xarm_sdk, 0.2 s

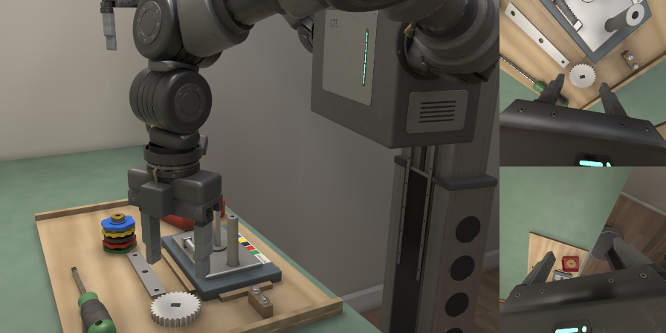R 530 -240 1169, 0 0 -100, -71 -70 0, 110. L 519 327 931, 0 -1 -100, -71 70 -1, 66. Camera 589 906 1239, -26 -92 -30, -96 27 0
right.set_servo_cartesian([529.7, -240.1, 1168.5, -179.8, 0.1, -45.4])
right.set_gripper_position(850)
left.set_servo_cartesian([519.5, 326.6, 931.4, -179.7, -0.1, -134.4])
left.set_gripper_position(512)

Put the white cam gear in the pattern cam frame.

left.set_servo_cartesian([524.6, 333.8, 907.0, -179.7, -0.2, -126.4])
left.set_gripper_position(560)
